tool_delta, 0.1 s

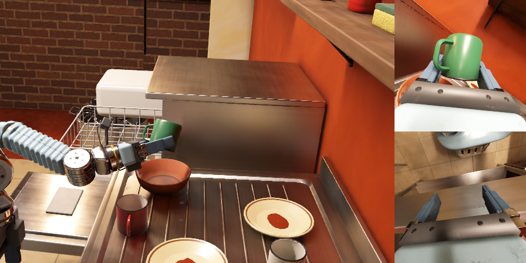R -328 587 657, 0 100 0, 1 0 100, 94. L -58 490 1062, 91 -18 38, 29 -38 -88, 73. Camera 1529, 2 39 92, 100 -5 0

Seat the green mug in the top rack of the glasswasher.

R500500500500500500500 L500500500500500500491
